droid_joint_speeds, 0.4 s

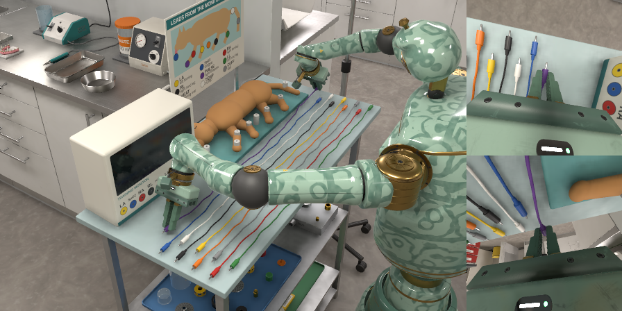R joints 108 40 -124 64 -133 99 -93, 594 -478 42, 1 -56 -83, 100 -1 1, 11. L joints 99 40 -104 68 -144 110 -98, 594 417 31, 0 46 -89, 100 -4 -1, 11. Torso joints 312. Base. Camera -141 1184 1003, 46 -67 -58, -83 -55 -2

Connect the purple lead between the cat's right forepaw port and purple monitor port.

[0.29, 0.12, 0.27, 0.34, 0.30, 0.24, 0.14, 1.00, 0.15, 0.06, -0.09, 0.31, -0.02, -0.08, -0.34, 1.00, 0.000, 0.000, 0.000, 0.000]
